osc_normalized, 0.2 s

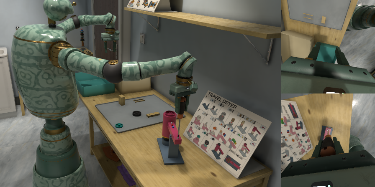R 459 -620 312, 0 0 -100, -100 -8 0, 33. L 445 223 391, 0 -1 -100, -100 -1 0, 50. Base. Camera -168 -1437 792, 43 82 -38, 89 -45 3

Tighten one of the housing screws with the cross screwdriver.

[-0.008, -0.001, 0.000, 0.000, 0.001, -0.684, 0.59, 0.000, 0.000, 0.000, 0.000, 0.000, 0.000, 0.09, 0.000, 0.000, 0.000]
